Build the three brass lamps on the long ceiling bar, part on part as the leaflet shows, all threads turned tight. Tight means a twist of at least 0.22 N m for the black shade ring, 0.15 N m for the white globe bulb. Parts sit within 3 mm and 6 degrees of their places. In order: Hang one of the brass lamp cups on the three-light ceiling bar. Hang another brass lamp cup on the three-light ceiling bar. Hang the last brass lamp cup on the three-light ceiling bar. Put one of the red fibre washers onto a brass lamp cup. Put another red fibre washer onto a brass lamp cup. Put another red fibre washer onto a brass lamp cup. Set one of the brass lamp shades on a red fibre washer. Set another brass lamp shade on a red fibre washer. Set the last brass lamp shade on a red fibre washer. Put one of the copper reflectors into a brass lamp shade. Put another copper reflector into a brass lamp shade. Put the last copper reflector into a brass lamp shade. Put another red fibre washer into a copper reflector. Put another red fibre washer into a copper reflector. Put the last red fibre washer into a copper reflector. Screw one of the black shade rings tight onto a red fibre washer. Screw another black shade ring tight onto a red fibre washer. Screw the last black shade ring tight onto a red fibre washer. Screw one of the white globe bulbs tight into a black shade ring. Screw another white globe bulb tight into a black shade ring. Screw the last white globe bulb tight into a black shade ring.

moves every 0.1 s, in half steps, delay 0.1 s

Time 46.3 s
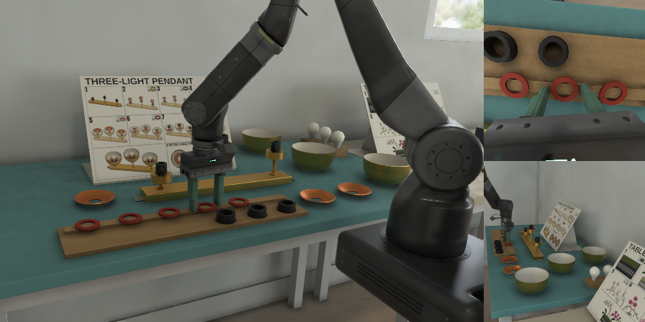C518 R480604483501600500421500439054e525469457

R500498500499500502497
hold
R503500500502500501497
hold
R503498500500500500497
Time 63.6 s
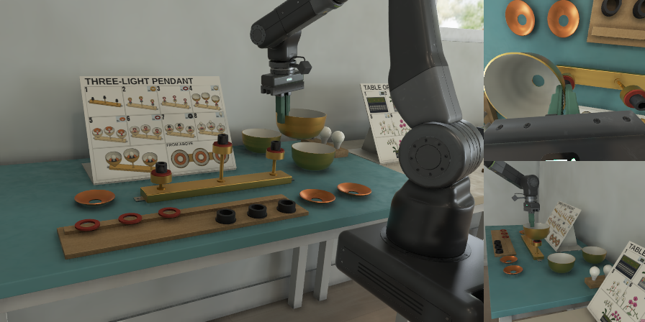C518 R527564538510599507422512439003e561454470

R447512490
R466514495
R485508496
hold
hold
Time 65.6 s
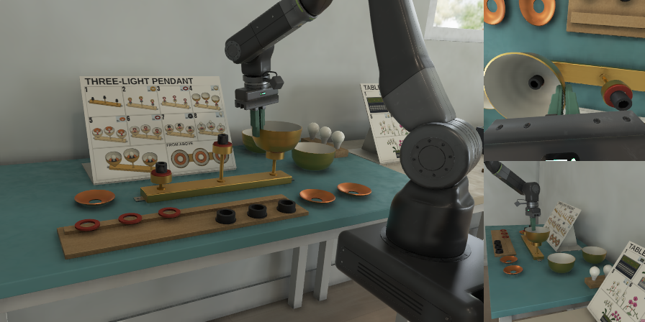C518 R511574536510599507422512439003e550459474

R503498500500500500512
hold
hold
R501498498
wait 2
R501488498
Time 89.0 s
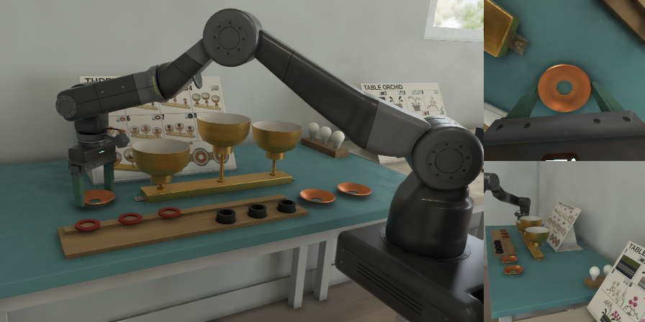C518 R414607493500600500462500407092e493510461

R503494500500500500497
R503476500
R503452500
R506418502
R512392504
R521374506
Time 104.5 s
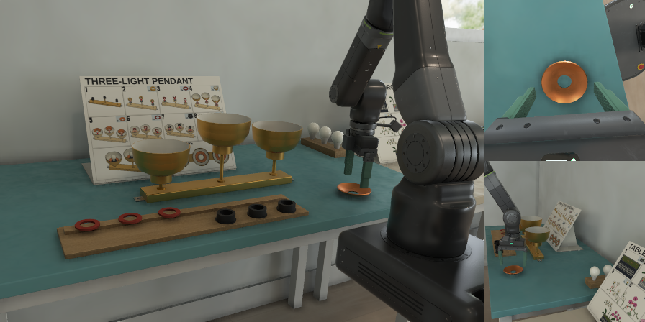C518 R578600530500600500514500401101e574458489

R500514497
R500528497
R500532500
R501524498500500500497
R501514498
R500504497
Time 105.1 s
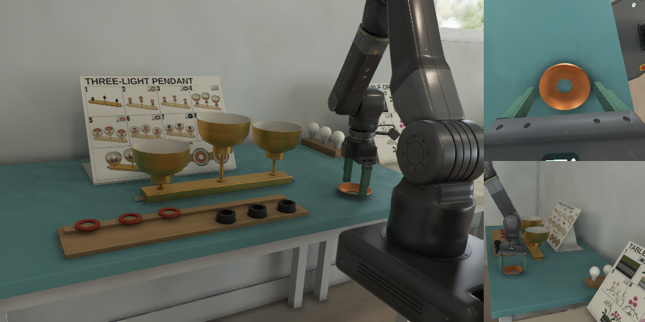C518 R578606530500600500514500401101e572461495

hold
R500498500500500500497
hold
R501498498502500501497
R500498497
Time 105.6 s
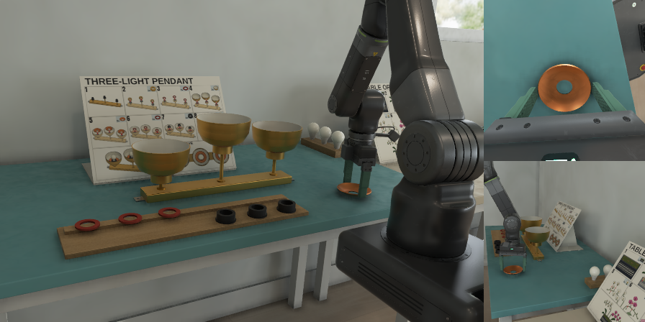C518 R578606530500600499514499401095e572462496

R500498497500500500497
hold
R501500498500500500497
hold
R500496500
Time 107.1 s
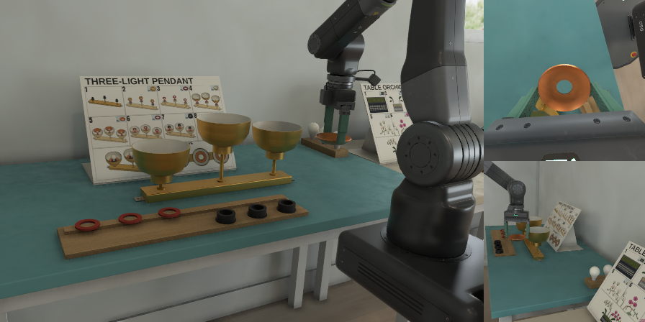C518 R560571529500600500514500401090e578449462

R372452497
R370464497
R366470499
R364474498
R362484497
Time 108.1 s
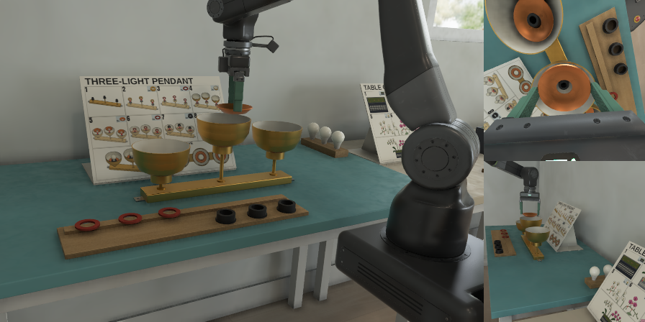C518 R492555526500600500514500401090e552456467

R490558500
R500542500
R503522500
hold
hold
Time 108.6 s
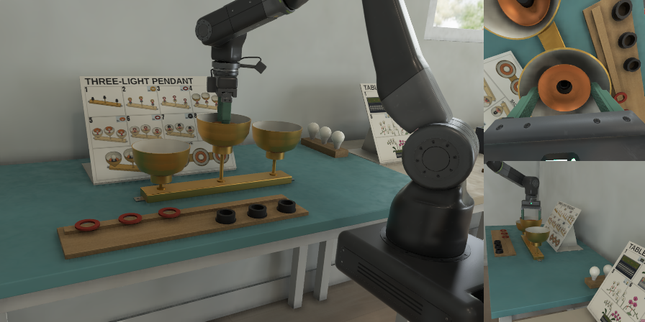C518 R487567526500600500514500401090e545460471

hold
hold
hold
R504498498
R506498499
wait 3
R501500498
R501504498
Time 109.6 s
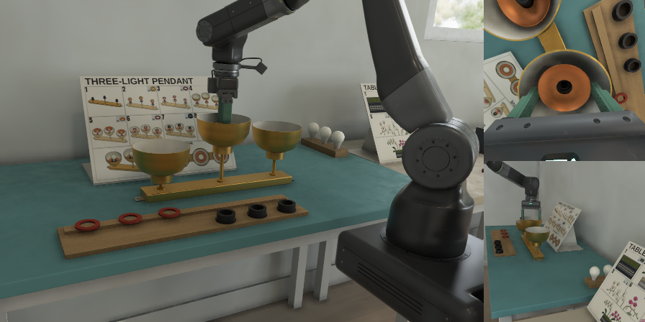C518 R488567526500600500514500401090e545460471

R501510498
R501512498
R501512498
R503510500
hold
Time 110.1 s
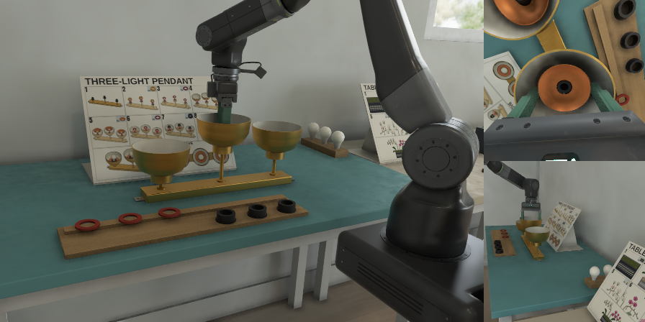C518 R487570526500600500514500401090e543461472

hold
hold
R501498498500500500504
hold
hold
hold
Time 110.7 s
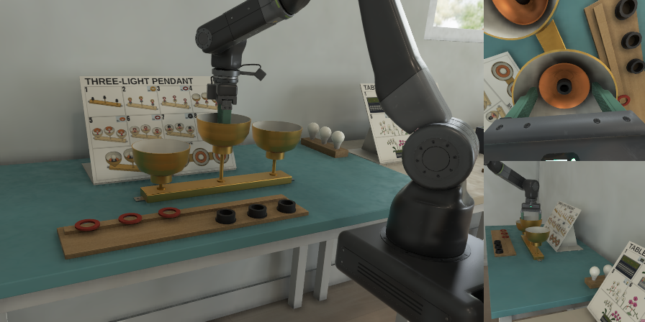C518 R487571526500600500514500401094e543461472

R503488500
R503470500
R501450496
R494436491
R481438476500500500497
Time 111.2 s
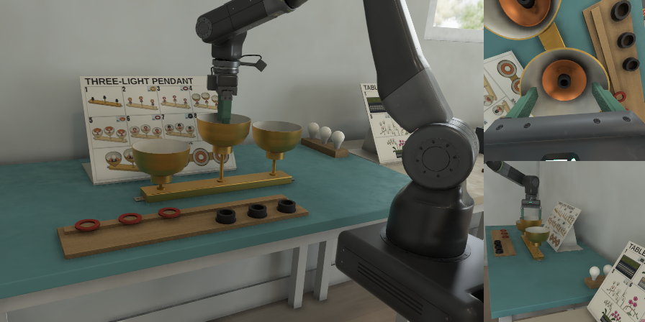C518 R487564526500600500514500401094e545460471

R460456453
R440476430
R425490414
R416504405500500500497
R415514404
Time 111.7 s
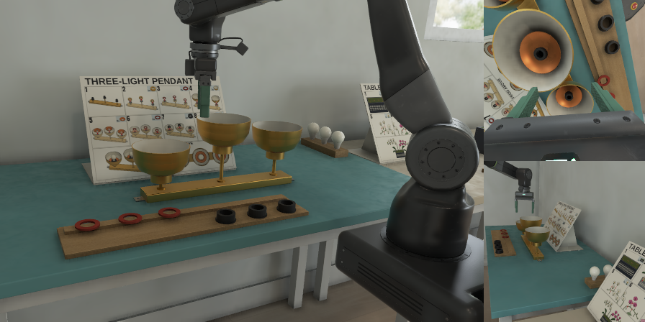C518 R473556509500600500514500401088e544459463

R418528406500500500497
R420538410499500502500
R422546411499500502497
R422546411
R423552412499500502497
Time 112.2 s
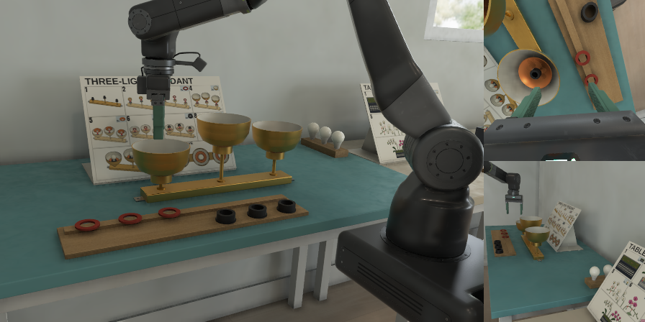C518 R451565484500600500514500401082e530465455

R426560415
R432572421499500502497
R437582428
R442586434500500500497
R446582439
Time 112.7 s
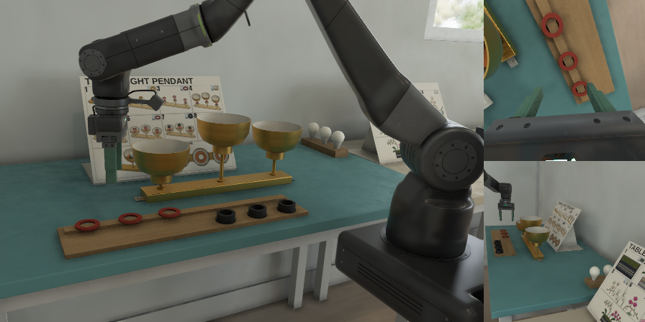C518 R434582465500600500514500401076e513478446

R456570449499500502497
R468550463
R481528478500500503497
R494510491
R501500498500500500497
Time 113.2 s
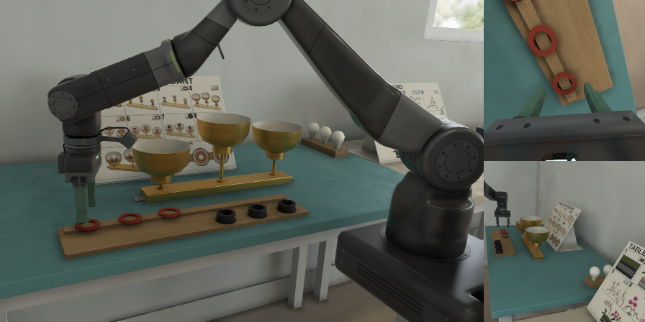C518 R423598452500600500514500401067e502491439

hold
R502498501500500500497
hold
R503500500499500502497
R503510500
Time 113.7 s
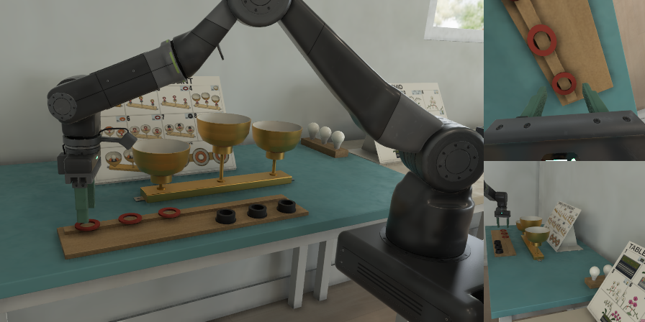C518 R423598452500600500514500401058e501492439

R504524501500500500500
R502530501
R502524501500500500497
R503512500
R503504500500500500497
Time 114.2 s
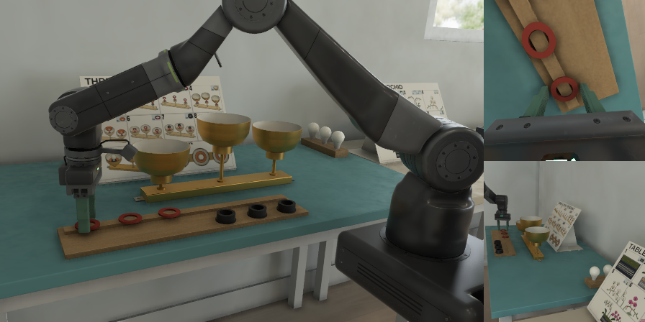C518 R423604453500600500514500401055e500494439

hold
R500498500500500500497
hold
R503498500500500500497
R503498500
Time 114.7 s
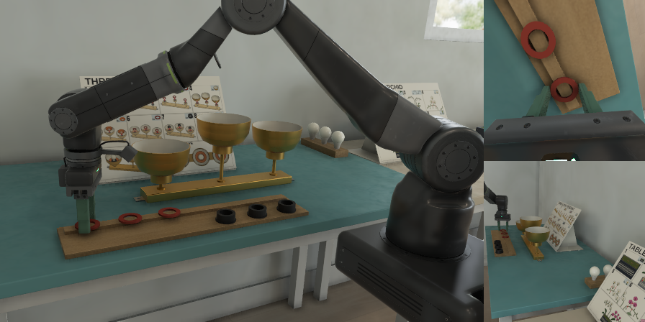C518 R423605452500600500514500401047e499495439

R503498500502500501497
hold
R503496500
R502482504499502502497
R506462509
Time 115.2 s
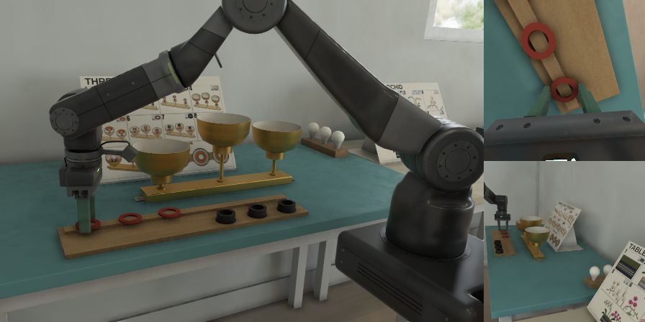C518 R423604452500600501514500401046e500494439

R517438528500506500500
R528422546500512500500
R536414562500518500500
R542414571500522500500
R544416578500522500500
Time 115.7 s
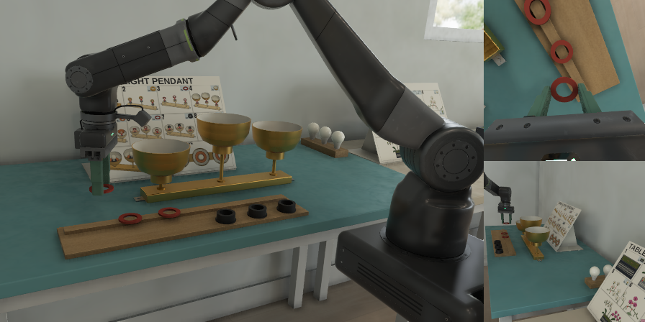C518 R428589462499600500505500400046e507484444

R548420583500522497500
R550440590500526497500
R554462598500528500500
R558482603500528500500
R558494603500528500500
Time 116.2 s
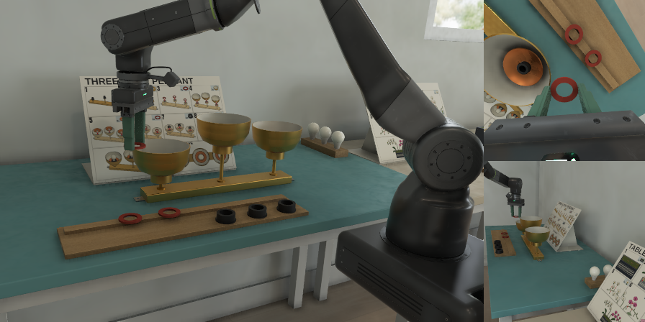C518 R440571485500600500482500402046e519474455

R550512587501526498500
R540526567503520500500
R524542541502512501500
R513552520
R505550506500502500500
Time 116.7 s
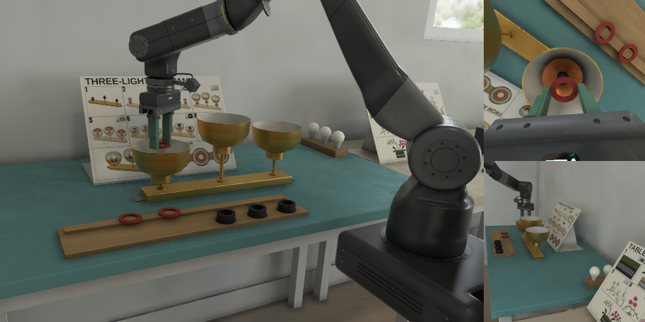C518 R451578506499600500462500407046e522473465

R503540500
R503522500
hold
hold
hold
R502502497
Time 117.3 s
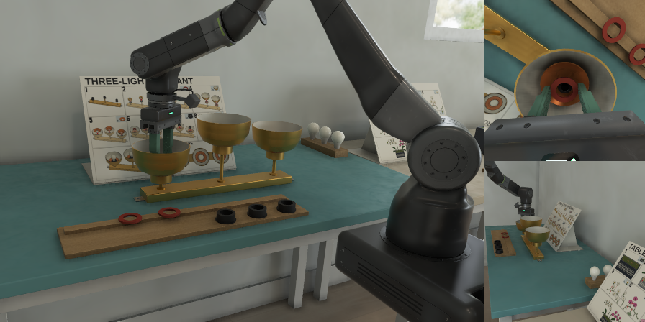C518 R451585507500600500462500407046e519476467

R502506497
R501510498
R501512498
R501512498
R503510500
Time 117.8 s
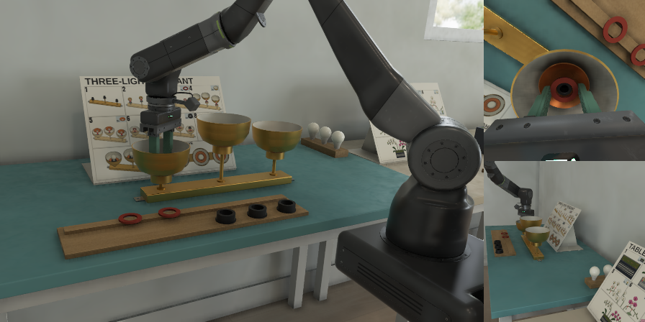C518 R451587507500600500462500407046e518477467

hold
hold
hold
R501498498500500500506
hold
hold
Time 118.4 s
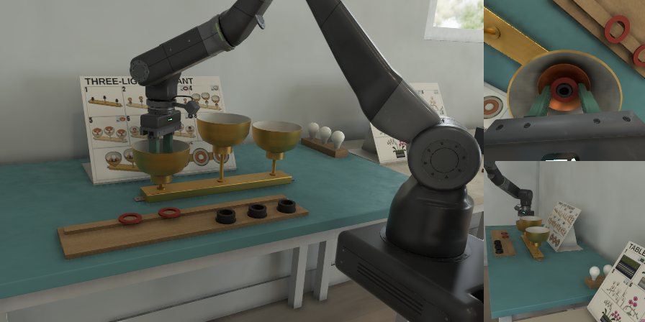C518 R451589507500600500462500407046e517478467

hold
hold
R503498500
R503488500
R503470500
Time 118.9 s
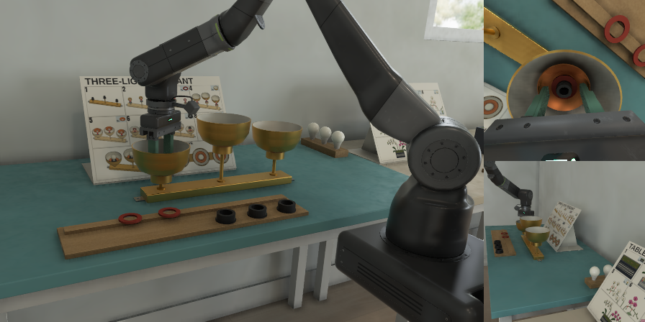C518 R451589507500600500462500407052e517478467

R501448498
R501432496
R495428484500500500503
R486440462
R472462434
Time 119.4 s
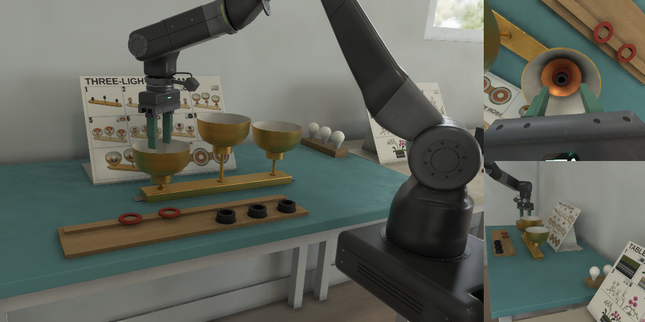C518 R450574504500600500462500407052e522473465

R460482407
R454496391
R452502384
R450508383
R450514383
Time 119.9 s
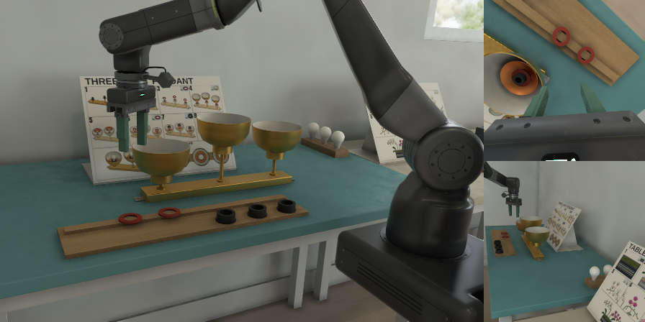C518 R439571478500600500462500407055e519473453

R452518384
R452520384
R452520387
R455520394
R463516412
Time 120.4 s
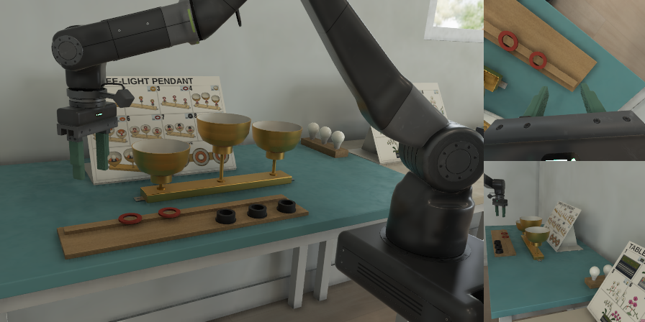C518 R426577447500600500462500407055e511480438

R474512438
R486506465
R495500486
hold
R503498500
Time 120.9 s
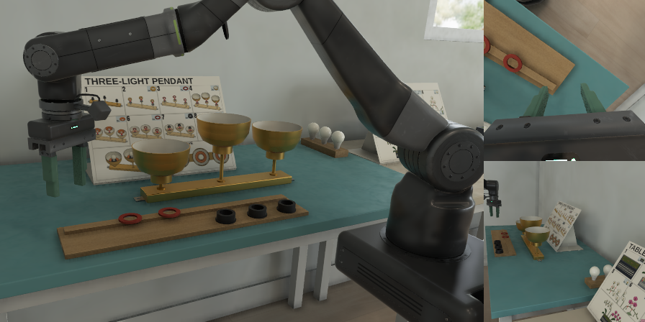C518 R421579435500600500462500408055e507486431

hold
B502496499
B506486499
B513471499
B518458499
B521451499
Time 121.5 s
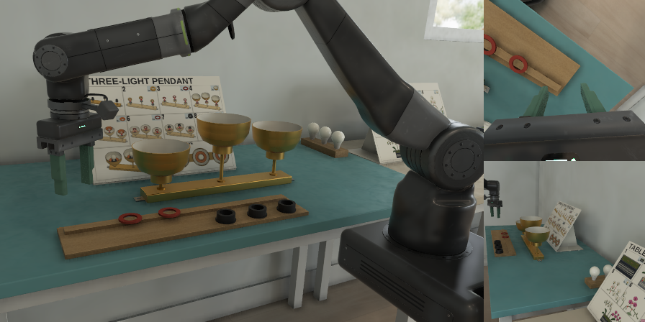C518 R425579440500600500462500408055e511485436

B522451499
B520456499
B515467499
B508481499
hold
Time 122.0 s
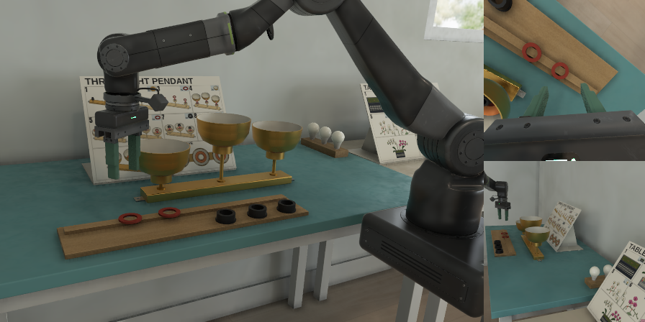C518 R441579462500600499461500408055e527486457

hold
hold
hold
hold
hold
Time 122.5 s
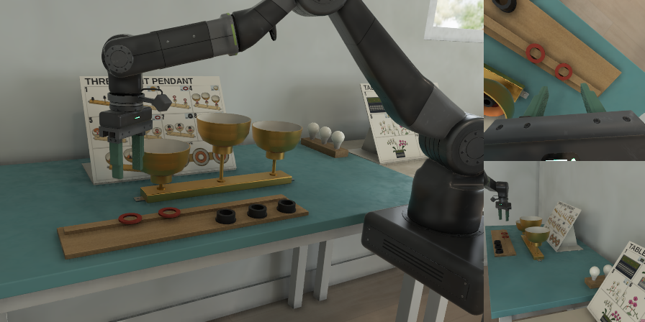C518 R441579462500600500461500408055e528486458

hold
R503510500500486500500
R503522500500468500500
R503540500500444500500
R502554501499426502500
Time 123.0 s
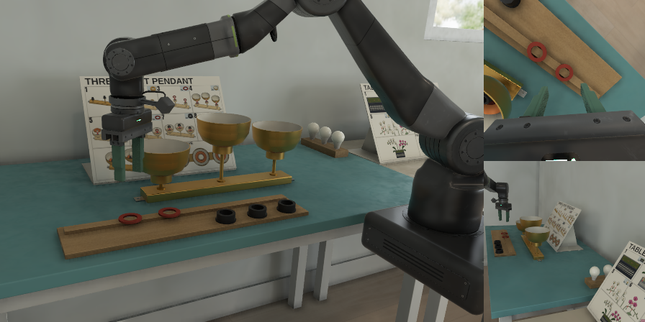C518 R442581463500600500472500404055e527486458

R503562500500420500500
R503560500502422501500
R503546500500436503500
R504532501499456502500
R502516501500478500500
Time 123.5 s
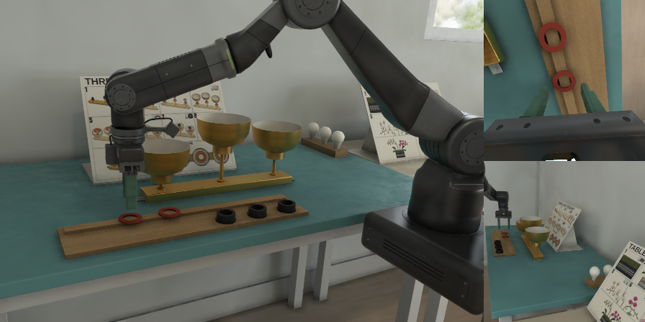C518 R442596462500600500537500407055e523492457

R500504500
hold
hold
hold
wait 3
R501514498
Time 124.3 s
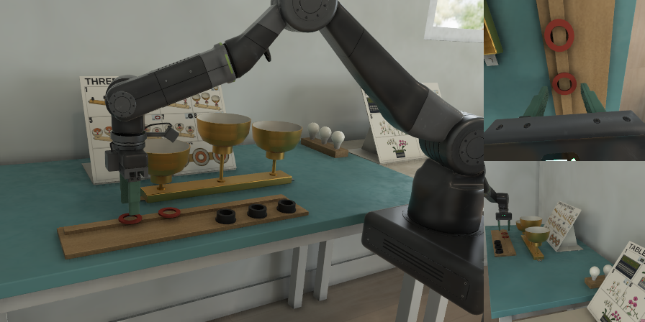C518 R442598463500600500546500411055e522493457

R501528498
R501530498
R502522501500500500497
R502512501
hold
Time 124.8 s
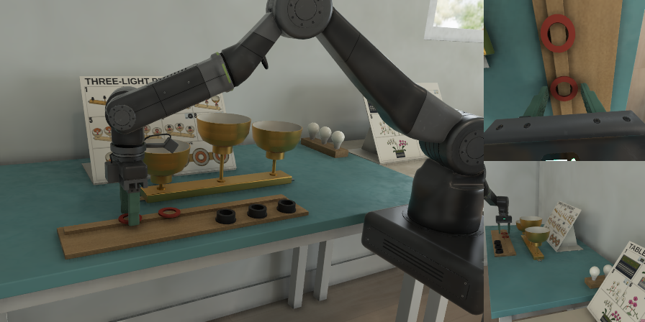C518 R442604462500600500546500411055e520496457

R503498500500500500497
hold
R502498501500500500497
R500498500
R500498500500500500497
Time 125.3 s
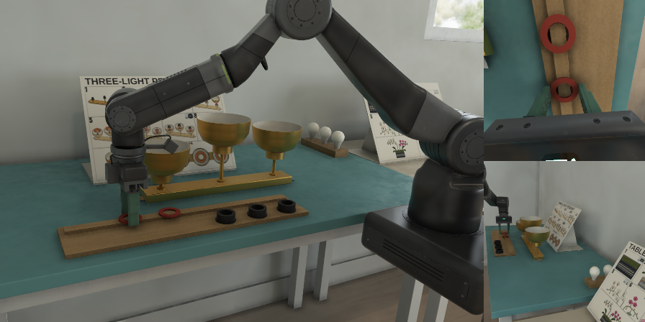C518 R442605462500600500546500411047e520496457

hold
R503498500
R503494500500500500497
R505478504
R508456509
R517426520
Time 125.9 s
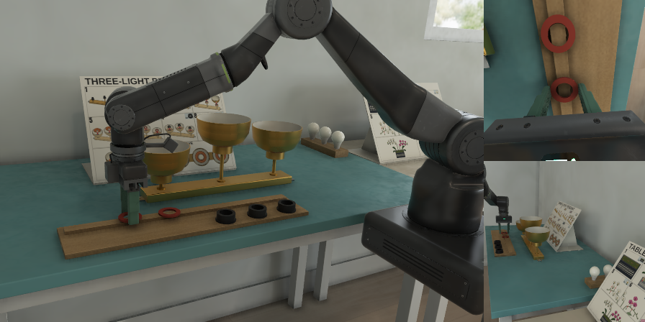C518 R442603463501600500546500411047e521495457

R526400535
R536388549
R544388558
R554400568500500500500
R562414581
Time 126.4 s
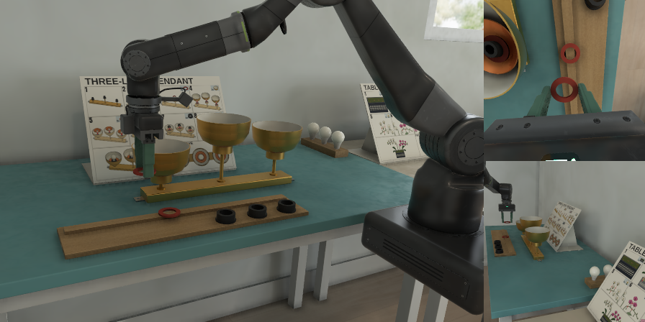C518 R449579473500600500546500411047e532480463

R569430592
R574440595
R577448598
R577454600
R578468603
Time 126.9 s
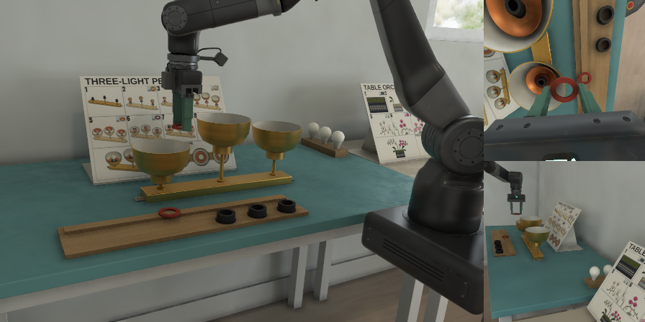C518 R465561494500600500546500411047e549465474

R578486603
R570504593
R560518577
R540538550
R521552526
